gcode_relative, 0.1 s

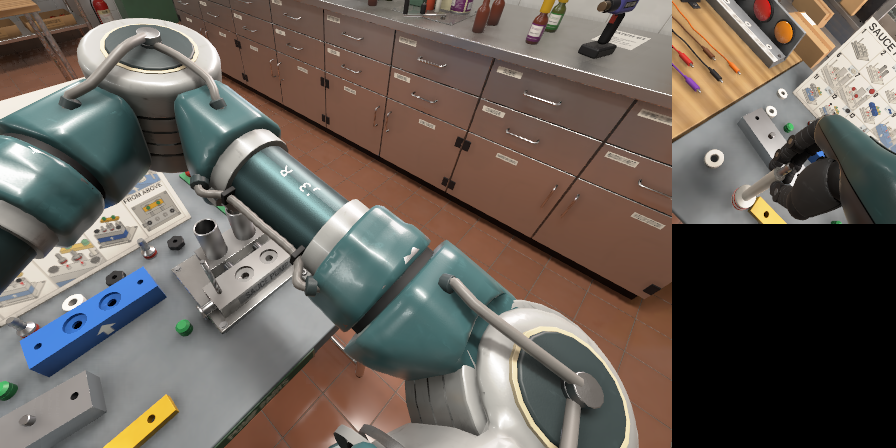R 336 183 1000, -2 1 -100, 97 24 -2, 4, tips 13 34 124, 24 56 127, 6 50 123, -10 40 61, -21 40 55. Base. Head -47 49. Camera 107 -57 1347, 45 -48 -75, -73 -69 0

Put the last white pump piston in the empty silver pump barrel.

G91 G1 X5.6 Y-11.6 Z17.9 A0.0 B0.0 C0.0 S0.0
M100 (thumb) 0.9 -2.1 1.0
M100 (index) 0.6 1.5 0.6
M100 (middle) 0.2 1.7 1.6
M100 (ring) 0.0 0.0 -1.0
M100 (little) -0.5 -0.2 -1.4
